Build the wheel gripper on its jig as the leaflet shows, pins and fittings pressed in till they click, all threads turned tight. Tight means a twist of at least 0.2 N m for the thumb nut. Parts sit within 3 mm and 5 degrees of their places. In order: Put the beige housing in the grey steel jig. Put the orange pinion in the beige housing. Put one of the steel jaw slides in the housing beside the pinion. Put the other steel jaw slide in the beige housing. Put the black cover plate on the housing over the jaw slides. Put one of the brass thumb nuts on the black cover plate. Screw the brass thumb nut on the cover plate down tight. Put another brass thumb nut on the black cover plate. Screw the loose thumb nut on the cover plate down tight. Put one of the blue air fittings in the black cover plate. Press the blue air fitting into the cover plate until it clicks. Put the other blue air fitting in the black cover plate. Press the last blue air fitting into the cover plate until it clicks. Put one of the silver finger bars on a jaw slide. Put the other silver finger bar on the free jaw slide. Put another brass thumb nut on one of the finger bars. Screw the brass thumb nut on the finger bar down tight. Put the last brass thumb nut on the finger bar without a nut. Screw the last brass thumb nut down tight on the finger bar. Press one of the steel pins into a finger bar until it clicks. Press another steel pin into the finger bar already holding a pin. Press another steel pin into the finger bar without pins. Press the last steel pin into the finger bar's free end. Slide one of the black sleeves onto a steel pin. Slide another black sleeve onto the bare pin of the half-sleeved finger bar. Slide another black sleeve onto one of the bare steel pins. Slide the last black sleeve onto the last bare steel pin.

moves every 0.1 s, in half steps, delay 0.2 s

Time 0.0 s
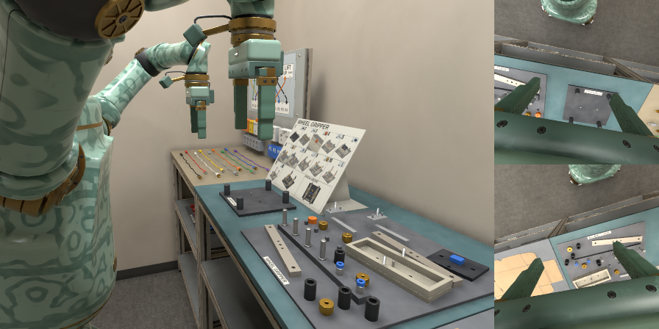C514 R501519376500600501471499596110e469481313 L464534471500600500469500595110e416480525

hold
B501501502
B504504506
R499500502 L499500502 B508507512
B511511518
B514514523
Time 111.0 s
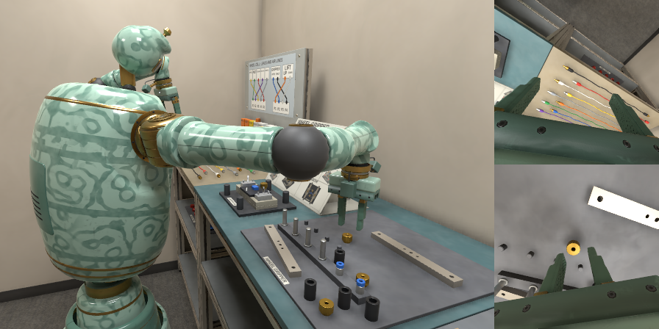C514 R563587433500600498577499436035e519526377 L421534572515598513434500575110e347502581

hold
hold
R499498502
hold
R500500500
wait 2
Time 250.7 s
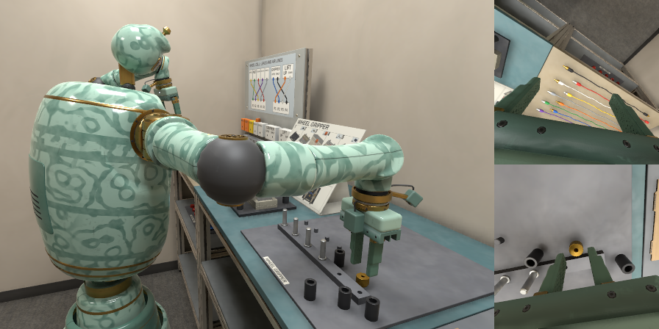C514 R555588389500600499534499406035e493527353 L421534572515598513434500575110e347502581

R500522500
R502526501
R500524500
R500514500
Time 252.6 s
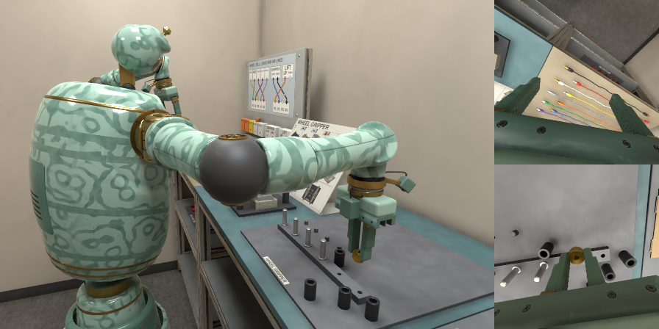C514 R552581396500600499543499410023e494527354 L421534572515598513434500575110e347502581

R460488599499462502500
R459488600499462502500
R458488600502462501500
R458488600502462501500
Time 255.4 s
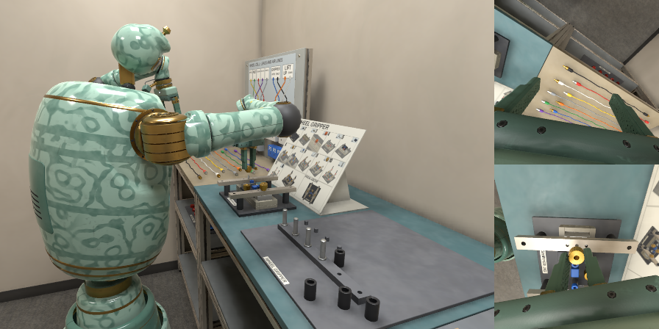C514 R500575529500600499582501557023e522522461 L421534572515598513434500575110e347502581

hold
R500500500
R500506500
R501508498502500501500
R501508498
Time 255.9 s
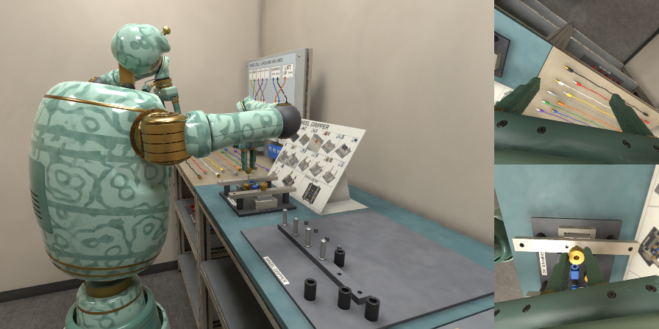C514 R500575529500600499582501557023e522522461 L421534572515598513434500575110e347502581

R500508500
R498510499
R498510499
R501510498
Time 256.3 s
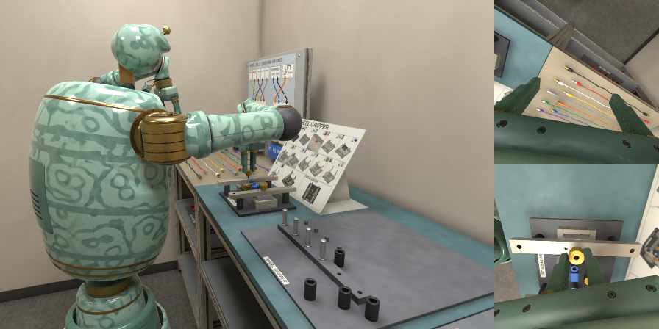C514 R500577529499600500582500557023e523524461 L421534572515598513434500575110e347502581

R501506498
R500498500
hold
hold
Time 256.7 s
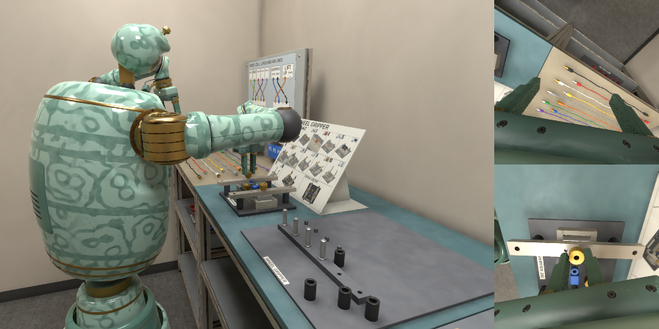C514 R500579529499600500582501557023e523524461 L421534572515598513434500575110e347502581

hold
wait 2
R501498498500544500500
R501498498500590500500
R501498498500608500500
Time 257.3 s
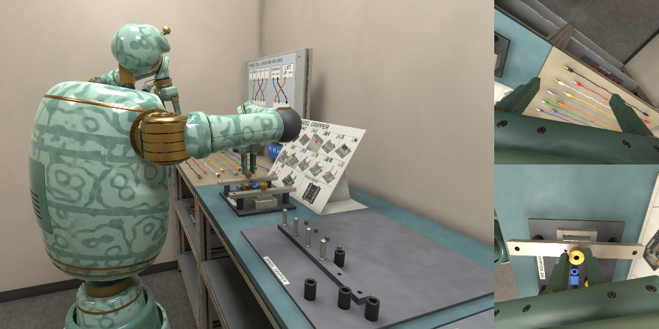C514 R500579529499600500593501538023e523525461 L421534572515598513434500575110e347502581

R500498500500608500500
R498498499500606500500e497526503
R498498499500606500500
R501498498500608500500
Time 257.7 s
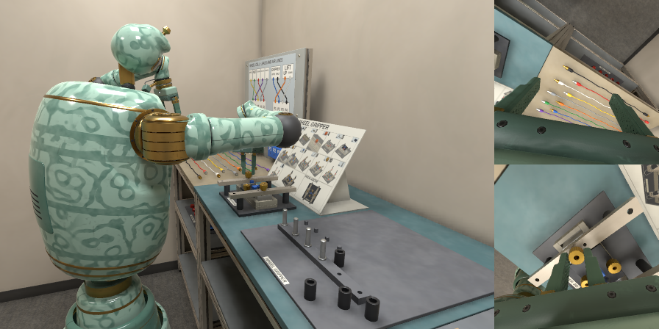C514 R500579529500600500595501469023e523530461 L421534572515598513434500575110e347502581

R501498498500608500500
R500498500500608500500
R500498500500608500500
R500498500502608501500e500508500
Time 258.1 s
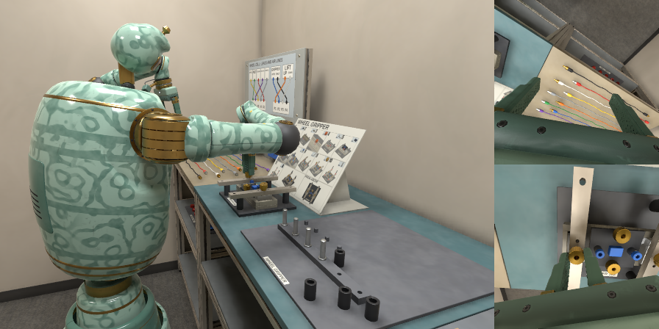C514 R500579529500600500544500410023e522535461 L421534572515598513434500575110e347502581

R500498500502608501500
R500498500500606500500e500498500
R498498499499606502500e502492501
R500498500499608502500
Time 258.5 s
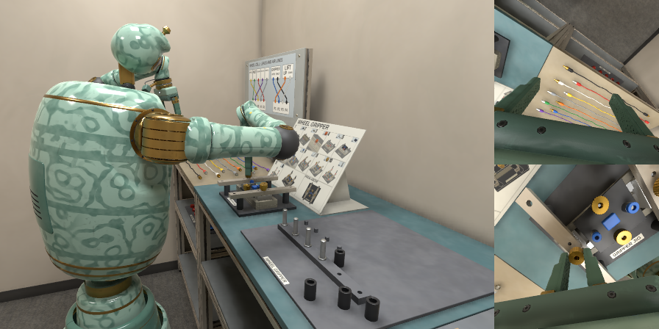C514 R500579529500600500465500406023e522536462 L421534572515598513434500575110e347502581

R500498500499608502500e499502502
R500498500500608500500
R500498500500600500500
R500498500500564500500
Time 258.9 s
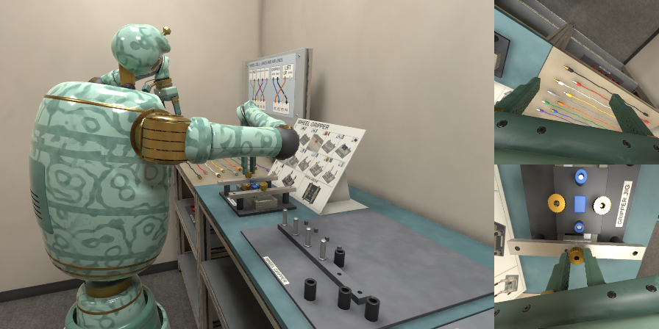C514 R500579529500600500408500460022e522537462 L421534572515598513434500575110e347502581

hold
hold
hold
R500498500500500500510
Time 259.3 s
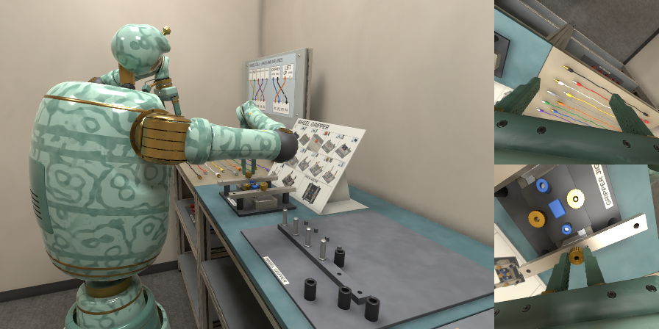C514 R500579529500600500401500487022e521539462 L421534572515598513434500575110e347502581

R500498500500500500509
hold
hold
R499500497500476500500
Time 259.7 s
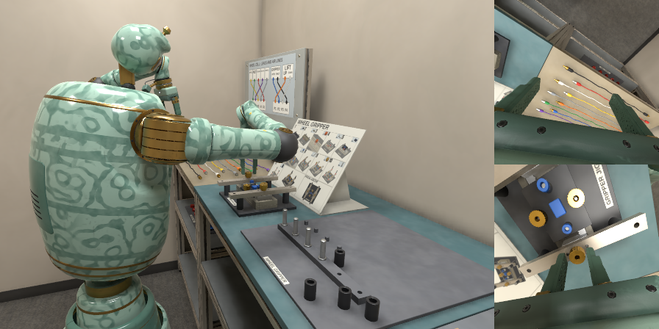C514 R500579529500600500401500487031e521539462 L421534572515598513434500575110e347502581

R499500497500434500500
R501500498500406500500
R501498498500396500500
R501498498500394500500
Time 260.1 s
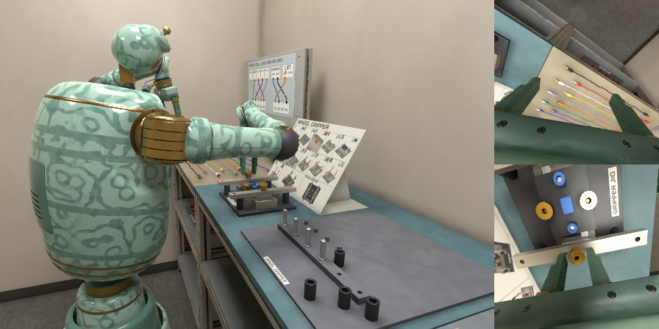C514 R500579529500600500414500448031e522536462 L421534572515598513434500575110e347502581

R499498497500396500500
R499498497500396500500
R500498500500394500500
R500500500500394500500
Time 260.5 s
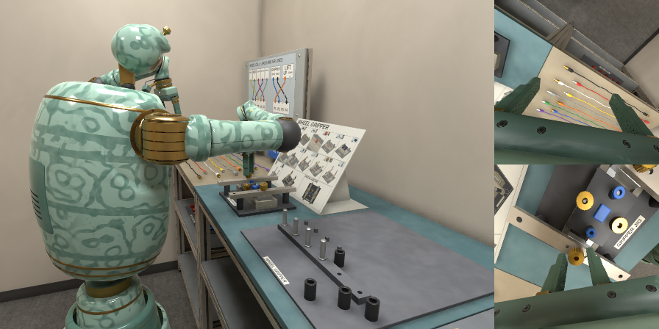C514 R500579529500600500476500403031e523530461 L421534572515598513434500575110e347502581

R498500499500396500500
R499498497500396500500e501484498
R499498497500396500500
R501498498500396500500
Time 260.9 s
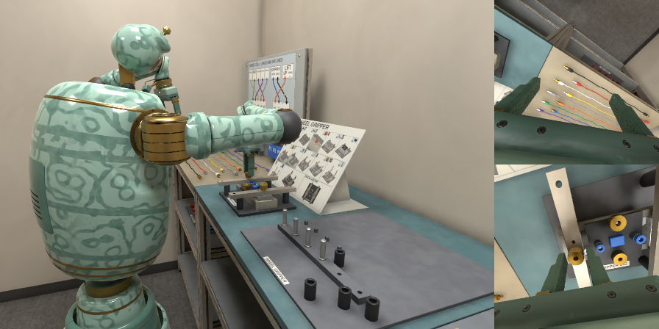C514 R500579529500600500552500414031e523525461 L421534572515598513434500575110e347502581

R500498500500394500500
R500498500500394500500
R500500500500396500500
R501500498500396500500
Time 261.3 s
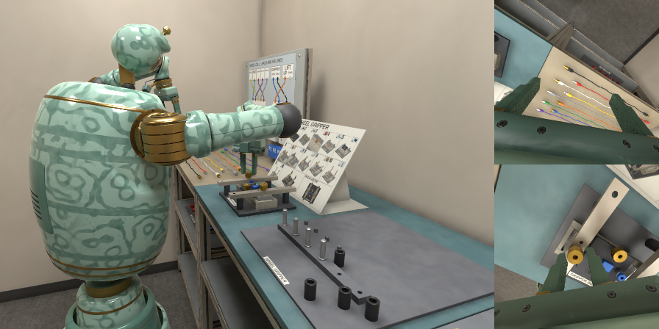C514 R500579529500600500597500476031e522520461 L421534572515598513434500575110e347502581

R499498497499394502500
R498498499499394502500
R500500500500396500500
R500498500500396500500
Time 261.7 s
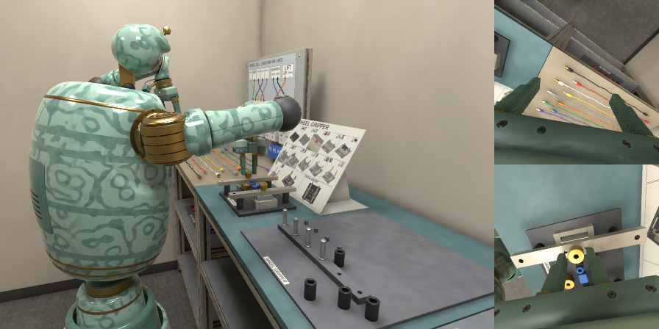C514 R500579529499600499585501552031e522516461 L421534572515598513434500575110e347502581

R499498497500396500500
R501498498499394502500
R501500498499394502500
R500500500500418500500
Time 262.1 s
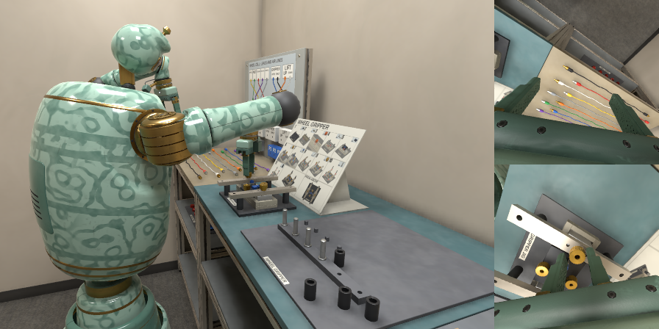C514 R500579529499600499514501599031e521513461 L421534572515598513434500575110e347502581

R498498499500460500500
R498498499
hold
hold
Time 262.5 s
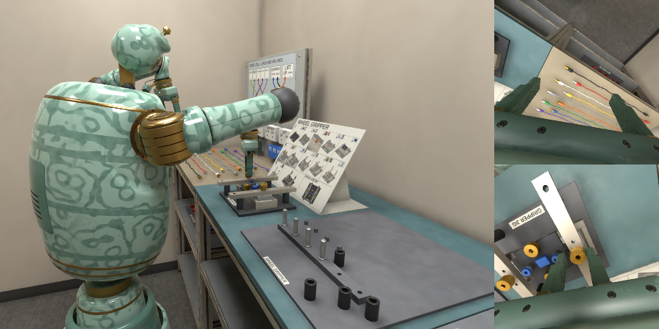C514 R500579529499600499486500599031e521512461 L421534572515598513434500575110e347502581

R500498500500502500469
hold
hold
hold
R500498500500522500500e503510499
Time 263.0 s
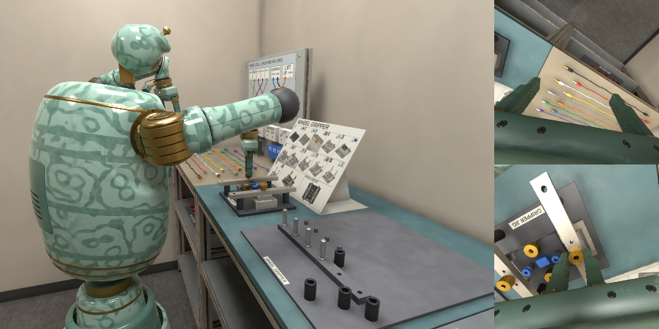C514 R500579529499600499487500599022e521512461 L421534572515598513434500575110e347502581

R500498500501564498500
R498498499501594498500
R498498499500602500500
R498498499500602500500
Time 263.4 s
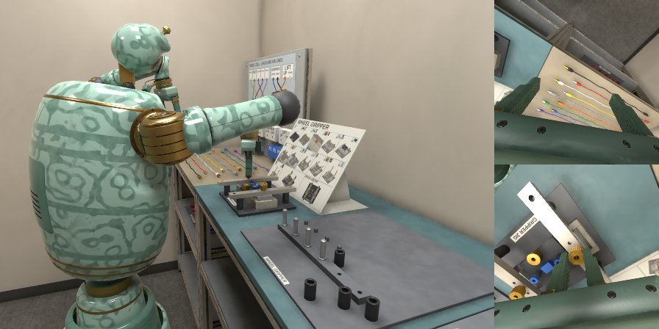C514 R500579529500600500527501596022e521514461 L421534572515598513434500575110e347502581

R498498499501602498500
R500498500501602498500
R500498500500604500500
R500498500500604500500
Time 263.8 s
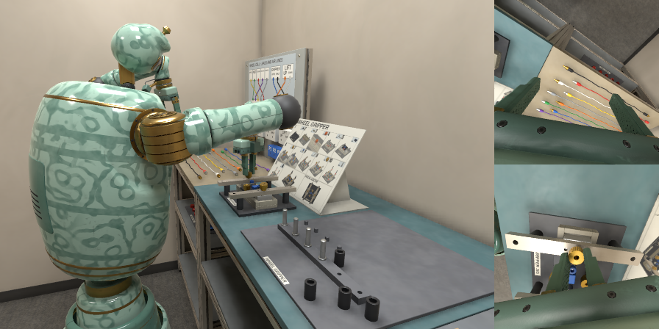C514 R500579529499600499586501551022e522517461 L421534572515598513434500575110e347502581

R500498500501604498500e505524497
R500498500501602498500
R500498500500602500500
R500498500501604498500
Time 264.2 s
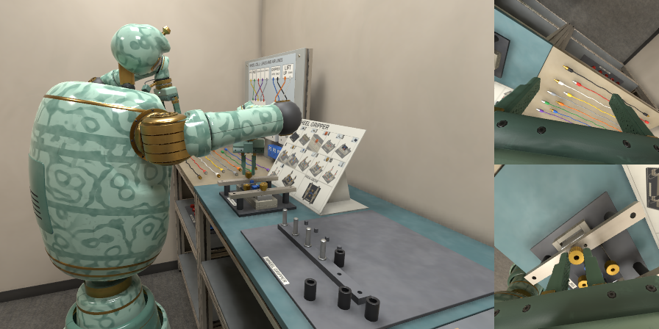C514 R500579529499600499597501476022e523521460 L421534572515598513434500575110e347502581

R500498500501604498500
R500498500500604500500
R500498500500602500500
R500498500501602498500
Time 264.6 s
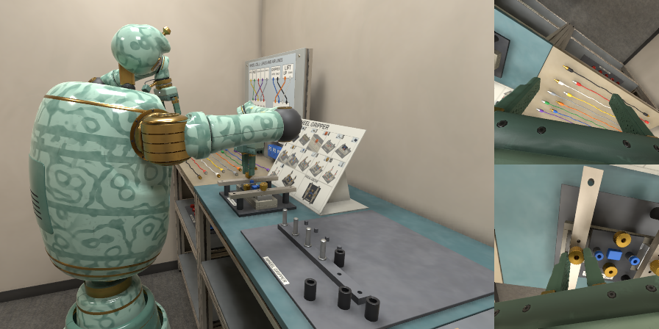C514 R500579529499600500553500415022e523525460 L421534572515598513434500575110e347502581

R500498500501604498500
R502498501500604500500
R502498501500602500500
R500498500500602500500
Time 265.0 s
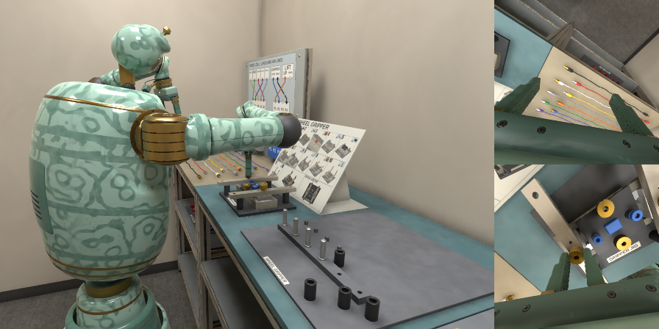C514 R500579529499600500478500402022e523529461 L421534572515598513434500575110e347502581

R500498500500604500500e495528503
R501496498500604500500
R501496498500602500500
R500496500500580500500
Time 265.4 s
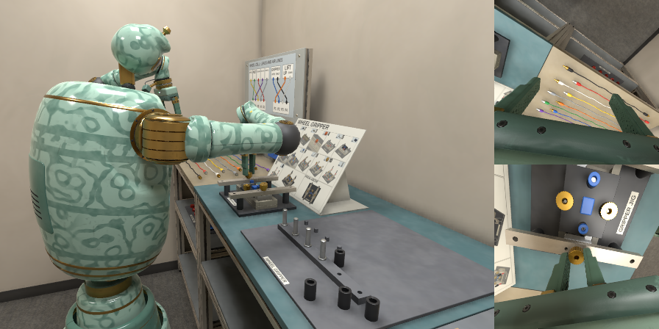C514 R500579529499600500412499453022e522535461 L421534572515598513434500575110e347502581

R500496500500540500500
hold
hold
R500496500500498500510
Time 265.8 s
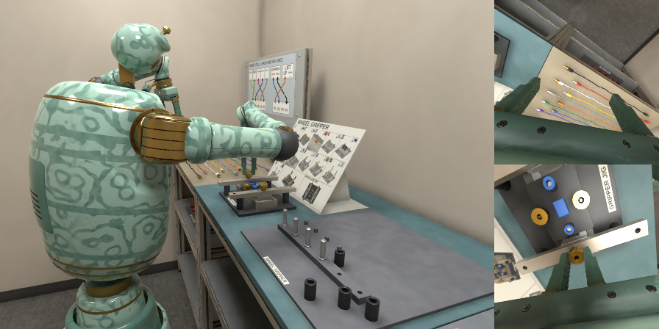C514 R500579529499600499402499479022e521537462 L421534572515598513434500575110e347502581

R500496500500500500509
R498498499500500500500
hold
R499500497500492500500
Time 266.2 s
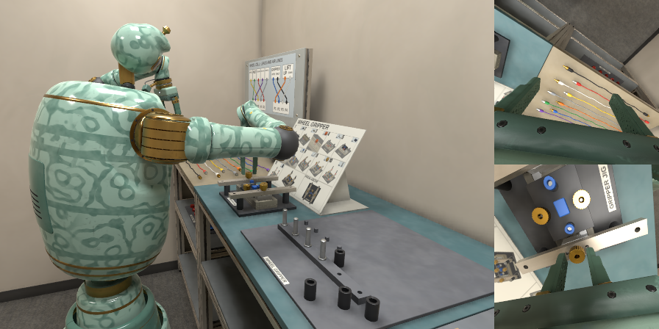C514 R500579529499600500402499479031e521537462 L421534572515598513434500575110e347502581

R499500497500456500500
R500500500500416500500
R500500500500398500500
R501498498500396500500
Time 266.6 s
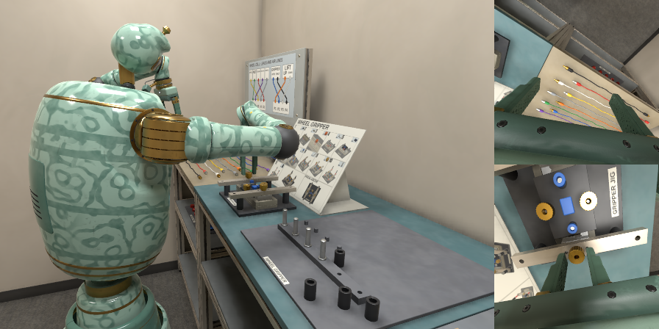C514 R500579529499600499420499441031e522535461 L421534572515598513434500575110e347502581

R501498498500396500500e503480497
R499498497500396500500
R498498499500394500500
R500500500500394500500
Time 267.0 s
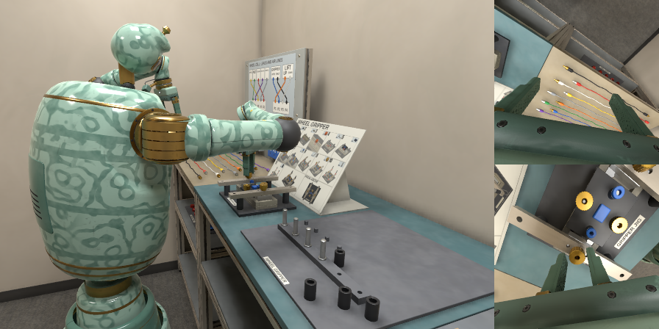C514 R500579529499600499475499403031e522530461 L421534572515598513434500575110e347502581

R500500500500396500500
R499498497500396500500
R499498497500394500500
R501498498500394500500
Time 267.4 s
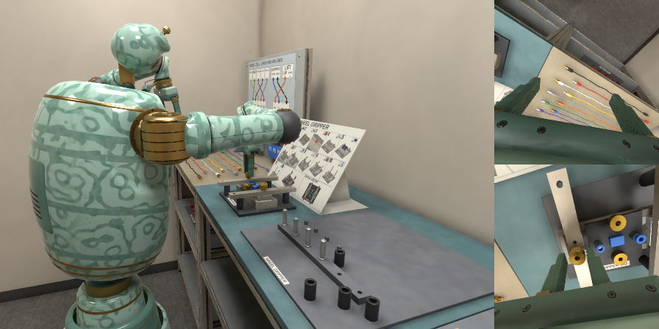C514 R500579529500600499551499414031e523524461 L421534572515598513434500575110e347502581

R500498500499396502500
R498498499499396502500
R498500499500396500500e501492496
R501498498502396501500
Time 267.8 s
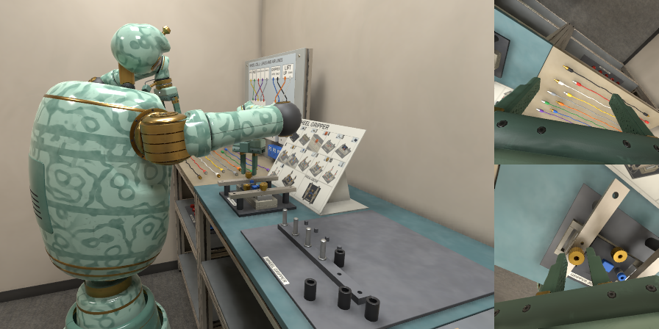C514 R500579529500600499597500475031e522520461 L421534572515598513434500575110e347502581

R501500498499394502500
R500498500500394500500
R498498499500396500500
R499500497500396500500
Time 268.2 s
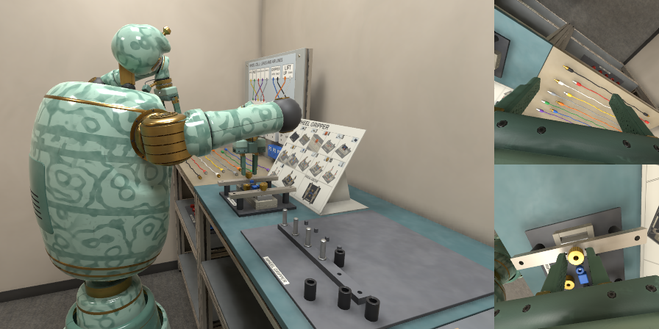C514 R500579529500600500586500551031e522517461 L421534572515598513434500575110e347502581

R500498500499394502500
R500498500499394502500
R500498500500396500500
R499500497500402500500
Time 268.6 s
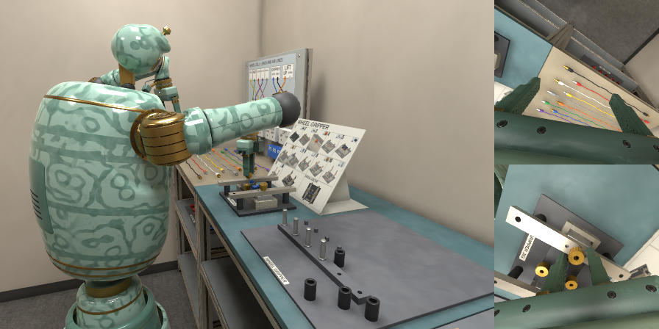C514 R500579529499600500525501597031e521514461 L421534572515598513434500575110e347502581

R499500497500438500500
R500498500500478500500
R500498500
hold
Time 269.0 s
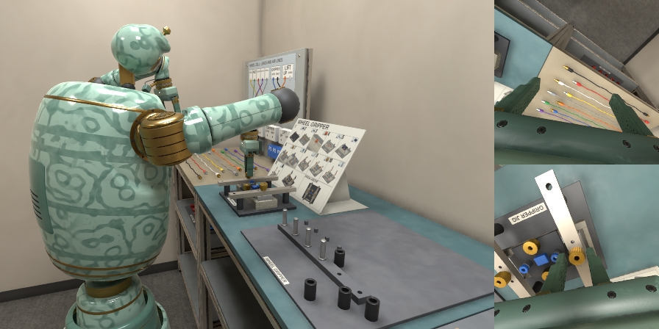C514 R500579529500600500478500598031e521512461 L421534572515598513434500575110e347502581

R498500499500500500469
hold
hold
hold
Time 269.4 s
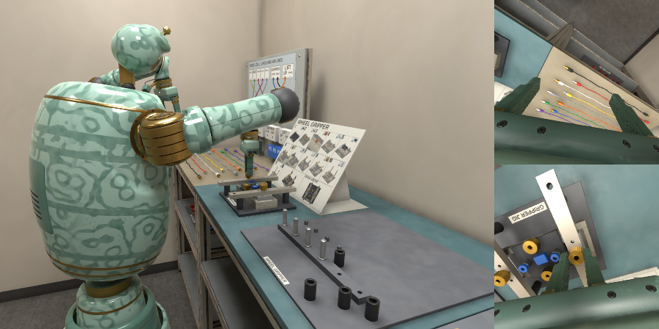C514 R500579529500600500478500598022e521512461 L421534572515598513434500575110e347502581

R500498500500508500500
R500498500500544500500
R500498500500582500500
R500498500500602500500
R500498500501606498500
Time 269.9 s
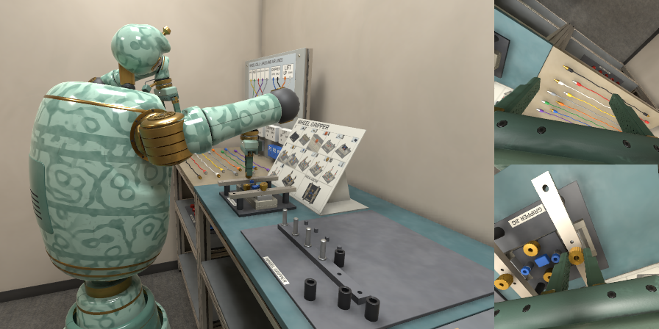C514 R500579529500600499500501600022e521513461 L421534572515598513434500575110e347502581

R500498500501606498500e505520497
R500498500500604500500
R500498500500604500500
R500498500501606498500
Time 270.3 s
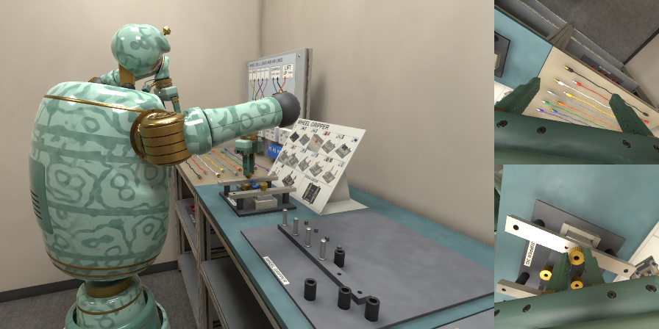C514 R500579529500600499570501571022e522516461 L421534572515598513434500575110e347502581

R500498500501606498500
R500498500501604498500
R500498500501604498500
R500498500501606498500
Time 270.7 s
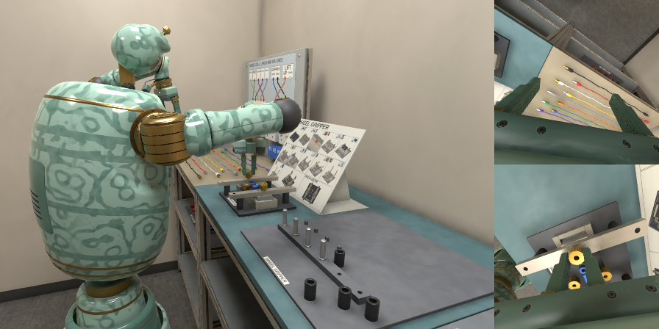C514 R500579529499600499600501501022e522520461 L421534572515598513434500575110e347502581

R500498500501606498500
R500498500501604498500
R500498500501604498500e499524502
R500498500501606498500
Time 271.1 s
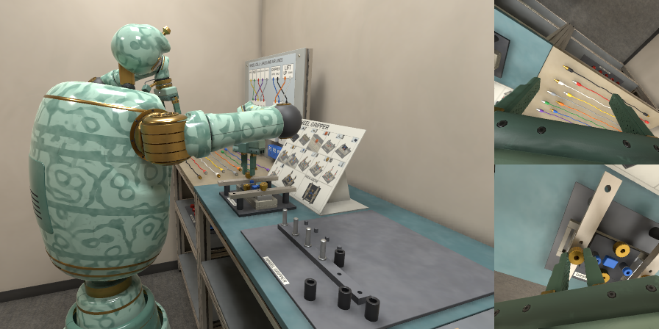C514 R500579529499600500571500430022e523523460 L421534572515598513434500575110e347502581

R500498500500606500500
R500498500500604500500
R500498500500604500500
R500498500500604500500
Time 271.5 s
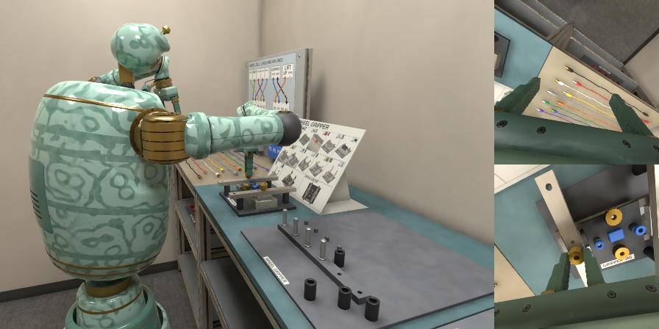C514 R500579529499600500500500400022e523529461 L421534572515598513434500575110e347502581

R500498500500606500500
R500496500500606500500
R500496500500604500500e496530505
R500496500500598500500
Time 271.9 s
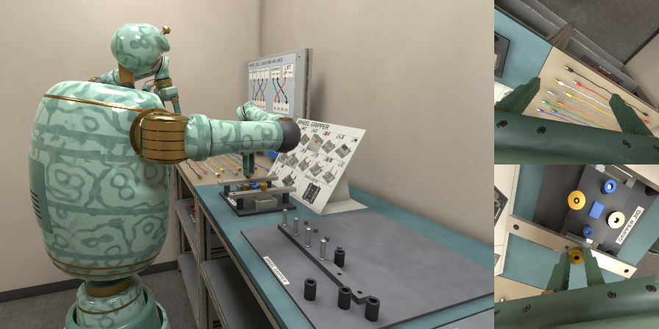C514 R500579529500600500430499429022e522533461 L421534572515598513434500575110e347502581

R500496500500562500500
hold
hold
hold
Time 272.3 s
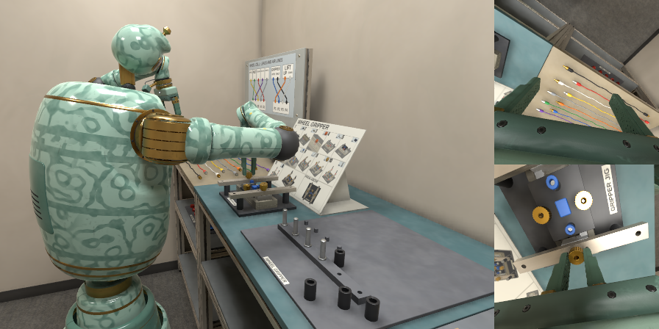C514 R500579529499600499402499478022e522537462 L421534572515598513434500575110e347502581

R500496500501500498510
R500496500501500498509
R498498499
hold
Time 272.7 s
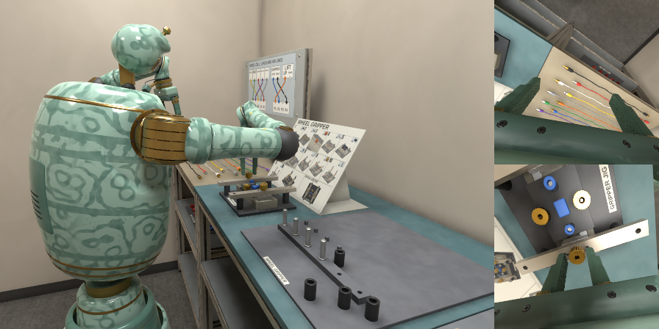C514 R501579529500600499402500478031e522537462 L421534572515598513434500575110e347502581

R498500499499476502500
R498500499499434502500
R501500498500406500500
R501498498500396500500
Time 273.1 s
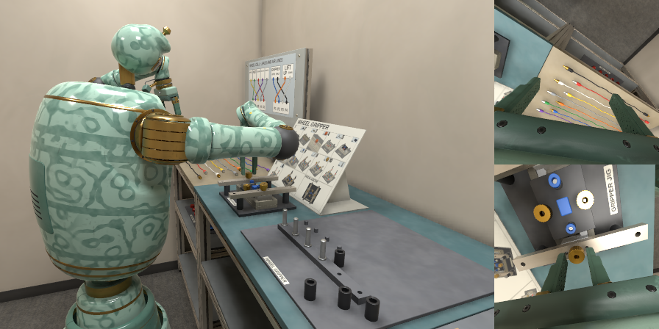C514 R500579529499600499410499457031e522536462 L421534572515598513434500575110e347502581

R501498498500396500500
R500498500500396500500
R498498499500396500500
R499498497500394500500
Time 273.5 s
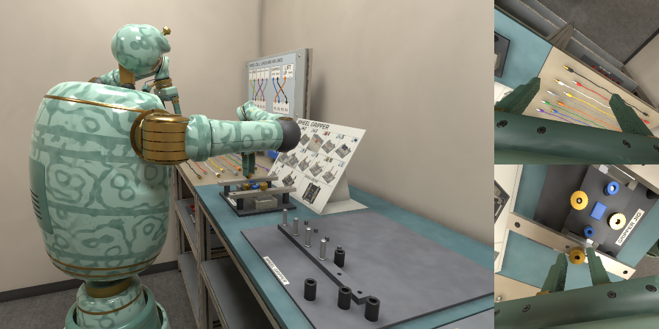C514 R500579529500600499466499406031e523530461 L421534572515598513434500575110e347502581

R501500498500394500500
R500500500499396502500
R498498499499396502500
R498498499502396501500
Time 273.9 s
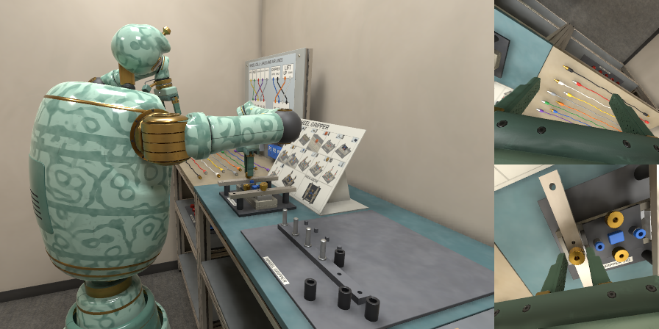C514 R500579529500600499543499410031e523524461 L421534572515598513434500575110e347502581

R499498497502396501500e501488498
R501498498500394500500
R501500498500394500500
R500500500500394500500
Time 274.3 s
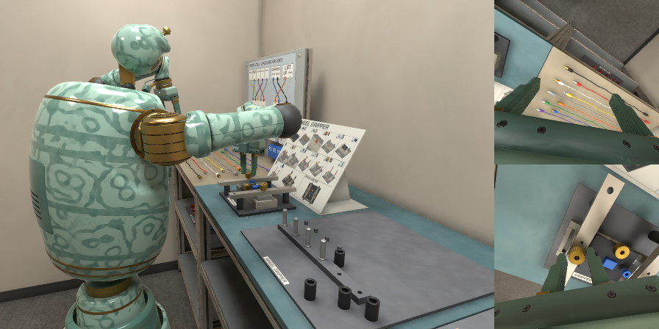C514 R500579529500600500594500466031e523521460 L421534572515598513434500575110e347502581

R498498499500396500500
R498498499500396500500
R500498500500396500500
R501498498499394502500
